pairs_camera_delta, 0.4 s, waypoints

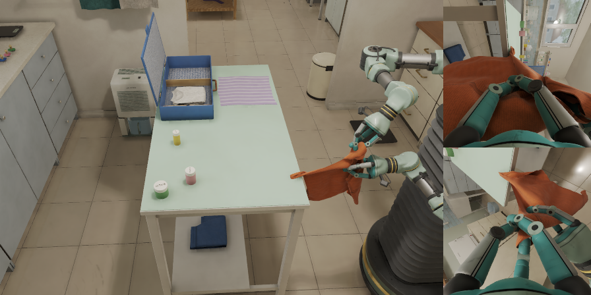R 495 -1 1315, -60 74 30, 80 56 22, 11, tips 0 6 143, 4 -14 144, 17 9 139. L 479 83 1368, -99 9 7, -9 -32 -94, 14, tips 0 -10 141, -16 -7 139, -8 16 143. Base. Camera 1855, -1 -75 -66

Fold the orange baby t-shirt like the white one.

R: position x=+5 y=-2 z=+32 rotation rx=-4.9 ry=-9.1 rz=+8.7 grip=+43 thumb thumb_x=+0 thumb_y=+21 thumb_z=-18 index index_x=-38 index_y=-6 index_z=-34 middle middle_x=+16 middle_y=-29 middle_z=-28 | L: position x=+2 y=+15 z=-11 rotation rx=+0.2 ry=+4.8 rz=+4.4 grip=+37 thumb thumb_x=+0 thumb_y=-18 thumb_z=-16 index index_x=-15 index_y=+25 index_z=-25 middle middle_x=+40 middle_y=+3 middle_z=-34 | base forward=-1 left=+0 turn_left=+0.0
